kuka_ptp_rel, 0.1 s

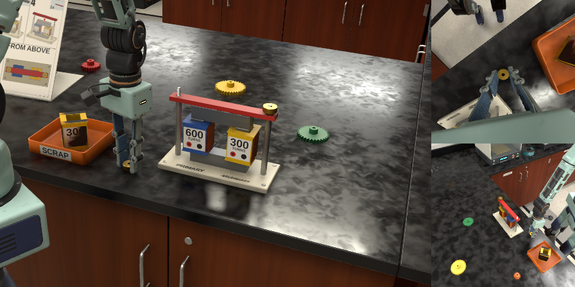R joints -16 30 5 125 -6 25 15, 398 130 26, 1 0 -100, -17 99 0, 27. Torso joints 441. Base. Camera -178 -747 649, 60 64 -48, 74 -67 5

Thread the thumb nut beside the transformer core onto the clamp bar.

PTP_REL {A1 0.06, A2 -0.33, A3 0.06, A4 0.05, A5 0.04, A6 0.27, A7 -0.04}
GRIP(0.0)
